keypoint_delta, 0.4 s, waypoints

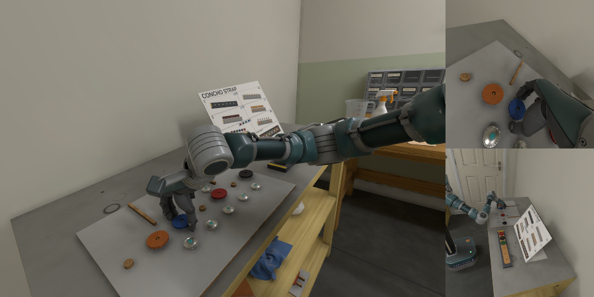R -128 330 389, -2 100 0, -76 -1 65, 57, tips 14 11 124, 24 83 126, 6 83 125, -10 40 66, -22 39 59. Base. Camera 352, -3 37 93, 100 9 0

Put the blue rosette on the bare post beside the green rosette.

R500503499498499504505499498t501502500i500499500m500499500r500500500l500500500
